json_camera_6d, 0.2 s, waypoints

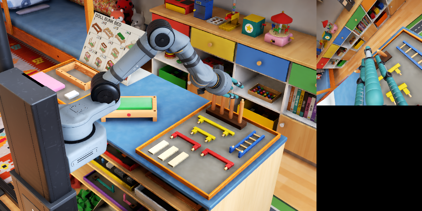R 337 -67 1748, 59 15 80, 69 43 -59, 41. Base. Camera 1106, 1 -83 -55
{"arm": {"position": [0.337, -0.067, 1.748], "rotation": [0.430, -0.891, -0.145, 0.687, 0.428, -0.587], "gripper": 0.041}, "base": [0.000, 0.000, 0.000]}

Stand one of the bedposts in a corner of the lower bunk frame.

{"arm": {"position": [0.359, -0.027, 1.747], "rotation": [0.356, -0.917, -0.178, 0.719, 0.390, -0.574], "gripper": 0.041}, "base": [0.000, 0.000, 0.000]}
